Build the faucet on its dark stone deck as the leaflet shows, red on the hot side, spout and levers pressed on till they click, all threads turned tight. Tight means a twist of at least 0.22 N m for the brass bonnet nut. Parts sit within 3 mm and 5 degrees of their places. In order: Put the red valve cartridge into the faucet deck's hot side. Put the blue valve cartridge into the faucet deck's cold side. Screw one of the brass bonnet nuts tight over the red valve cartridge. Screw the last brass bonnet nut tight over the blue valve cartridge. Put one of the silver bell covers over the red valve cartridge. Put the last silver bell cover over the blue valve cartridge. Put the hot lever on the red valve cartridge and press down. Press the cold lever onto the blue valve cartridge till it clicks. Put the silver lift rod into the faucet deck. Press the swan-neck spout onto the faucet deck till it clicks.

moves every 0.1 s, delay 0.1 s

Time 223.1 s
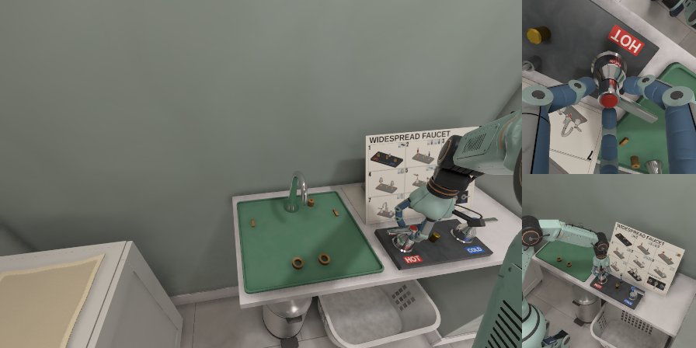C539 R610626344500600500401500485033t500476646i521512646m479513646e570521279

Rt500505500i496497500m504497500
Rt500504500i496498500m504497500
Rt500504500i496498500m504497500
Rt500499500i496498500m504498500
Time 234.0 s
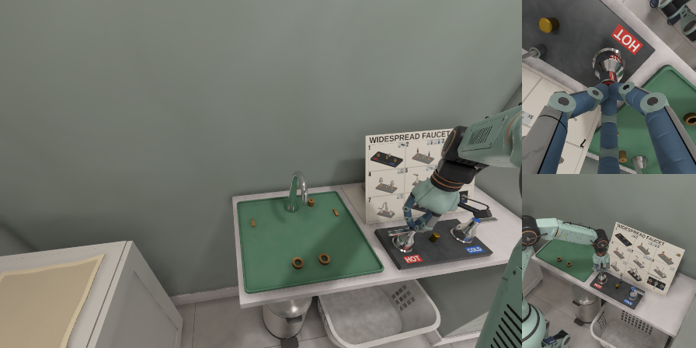C539 R610620344500600500404500474000t500493647i507502647m494503648e569520278

R500499501t500509496i489495495m510494494
R500497501t500510495i488494493m511494493
Ri488494493m512493492
hold
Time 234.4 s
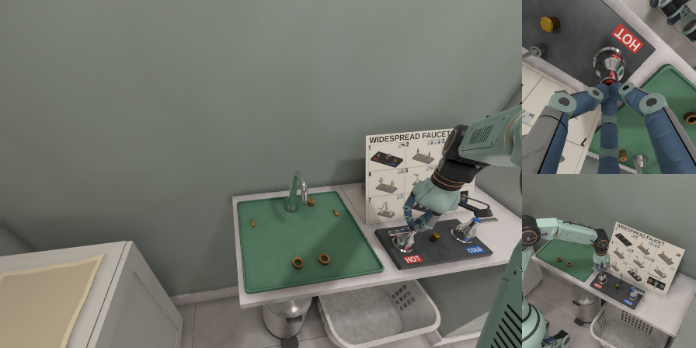C539 R610620344500600500404500474000t500493648i506503648m494503648e569520277

Rt500511495i486493492m513492492
Rt500512494i485492491m514491491
Rt500506497i492496496m508495496
Rt500504498i494497497m505497497
Ri495498497
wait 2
Rt500505497i494497497
hold
Rm506496496
Ri493497496
Rt500501498i497499497m503498497
Rt500492499i505504499m494503499
Rt500484499i513509499m486508499
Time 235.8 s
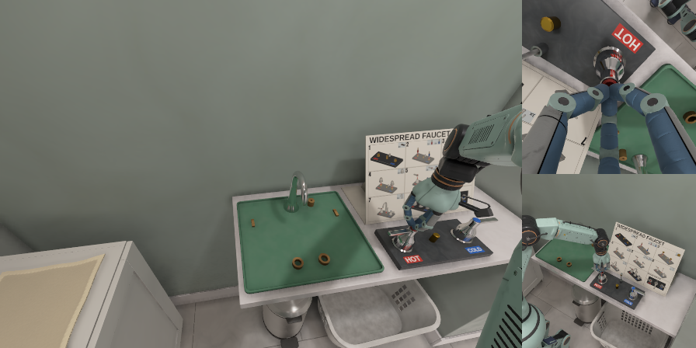C539 R610619345500600500404500474000t500493647i507504647m494504648e569520277

Rt500483500i515509500m485509500
hold
Rt500495500i506503500
Rt500499500i502501500m498501500
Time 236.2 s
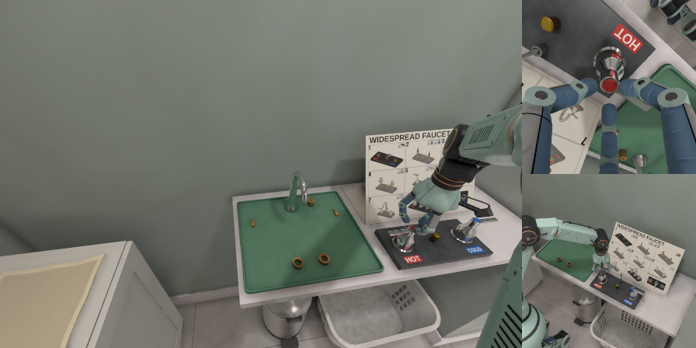C539 R610619345500600500404500474030t500476646i519512646m481512647e569520277

Rt500501500
R500505499500503500500
R501512498500507500500
R501515499500506500500
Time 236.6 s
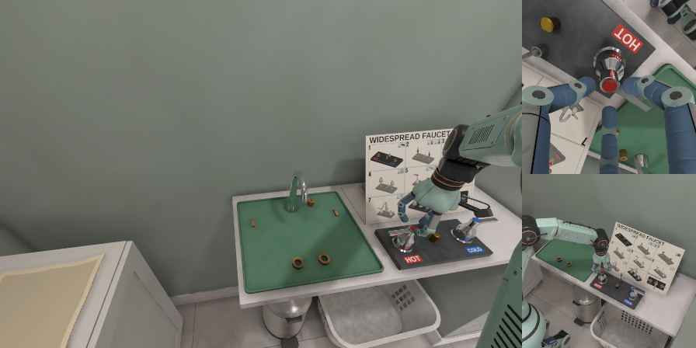C539 R610620344500600500403500475034t500475646i521513646m479513647e569520277

R500514500
R500509500
R500504500
hold
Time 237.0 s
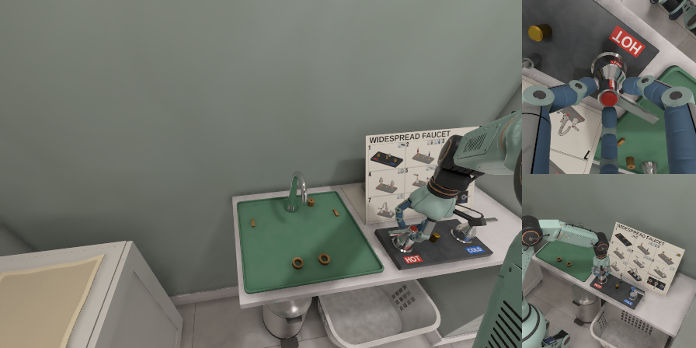C539 R611626344500600500402500480033t500476646i521513646m479513647e570521279

hold
Rt500502500i499499500m503498500
Rt500505500i496497500m505497500
hold
Rt500505500i496497500m505497499
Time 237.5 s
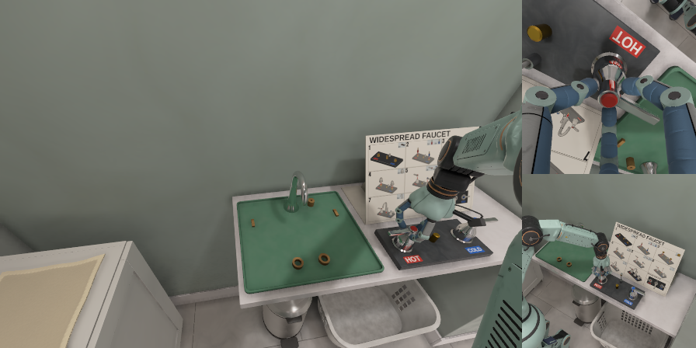C539 R611626344500600500402500480028t500479646i520511646m481511647e570521279

Rt500505500i496498500m505497499
Rt500505500i496498500m505497500
Rt500499500i498499500
Rt500505498i494496497m505497497
Rt500513494i485491491m514492491
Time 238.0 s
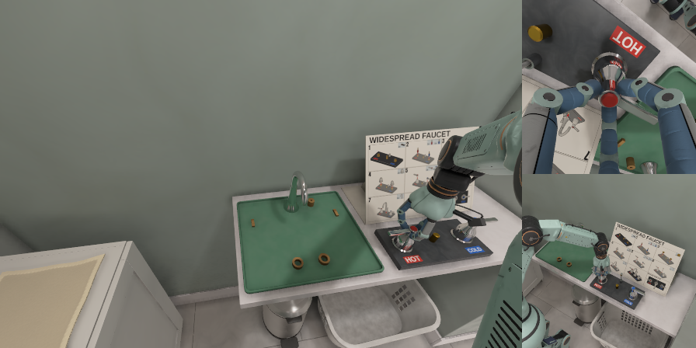C539 R611626344500600500402500480020t500481647i516509647m486508647e570521279

Rt500518491i480488487m519489487
Rt500514493i483490491m515491491
Rt500514493i484490491m515490491
R500498500i483490490m515490490
Ri483489490
R500497500t500515492i482489489m516489489
Rt500517491i480487487m519488487
Rt500519489i478486485m521486485
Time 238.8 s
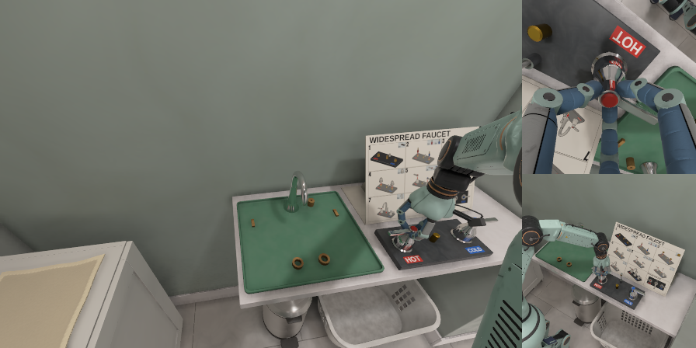C539 R611626344500600500402500480017t500483646i515509646m487508646e570521279

Rt500519490
hold
Rm520486486
R500498500
R500500500
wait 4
Rt500516492i481487488m517488488
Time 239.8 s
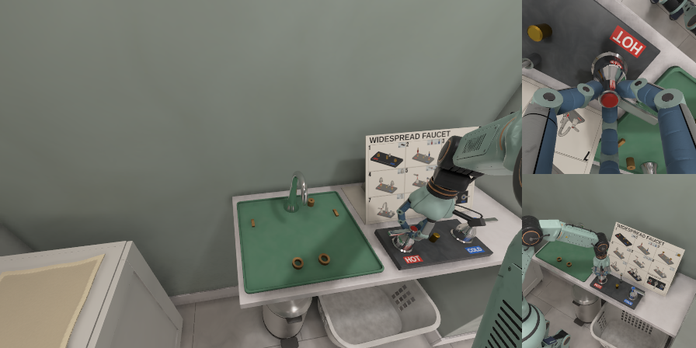C539 R611626344500600500402500480016t500484646i515509646m488508646e570521279

Rt500507497i492494496m508495496
Rt500499500i501500500m499500500
Rt500497500i502501500m498501500
Rt500496500i504502500m496502500
Rt500487500i511507500m487507500
Ri512507500m487507500
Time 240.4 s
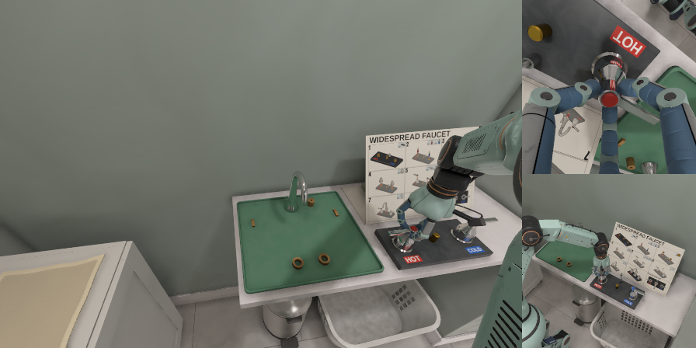C539 R611626344500600500402500480022t500480646i518510646m485509646e570521279

Rt500491500i507504500m490505500
hold
hold
hold
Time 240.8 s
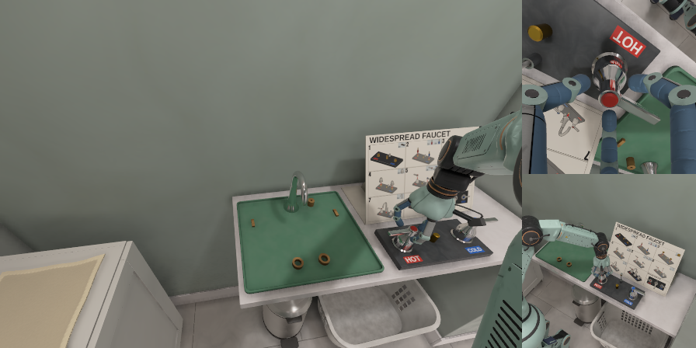C539 R611626344500600500402500480046t500469647i527516646m473516646e570521279

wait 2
R500499500
R500497500
R500487500
R499476500
R495473502500505500500
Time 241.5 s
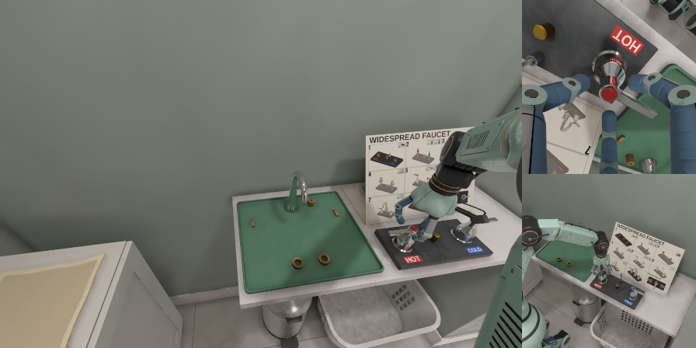C539 R611622344500600500402500480046t500469647i527516646m473516646e569521278

R490475505500512500500
R480478511500522500500
R469481516500531500500
R464484519500535501500
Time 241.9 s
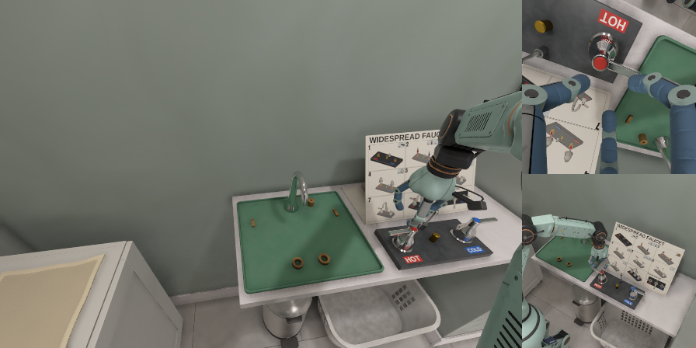C539 R604611348501600500400500505046t500469647i527516646m473516646e566519275

R462486520500537501500
R462487520500537501500
R462487519500537501500
R463488519500538500500
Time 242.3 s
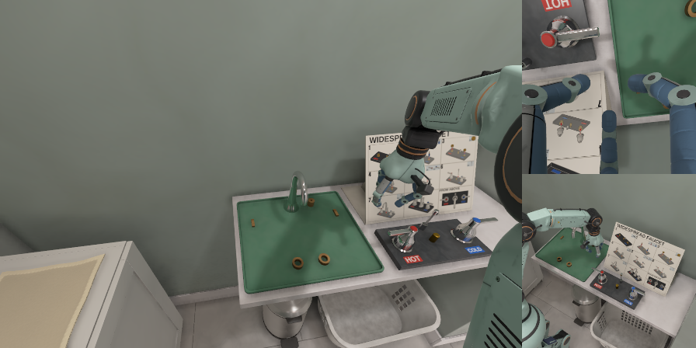C539 R587605356500600500417500557046t500469647i527516646m473516646e562519276

R463488519500538500500
R462487520500538501500
R463487520500537501500
R463488520500537501500
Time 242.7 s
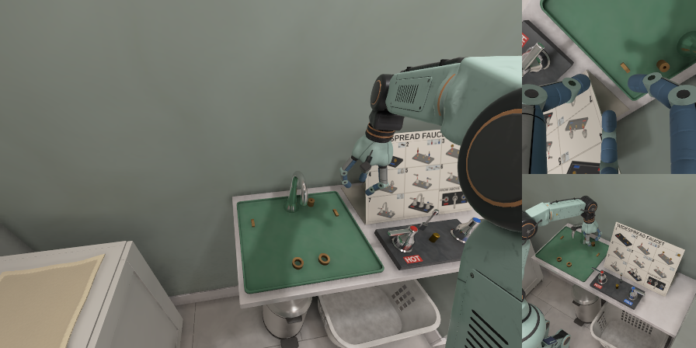C539 R571599365501600500461500592046t500469647i527516646m473516646e558520280

R462488519501537501500
R462488519501538500500
R462487519500538500500
R462488520500538501500
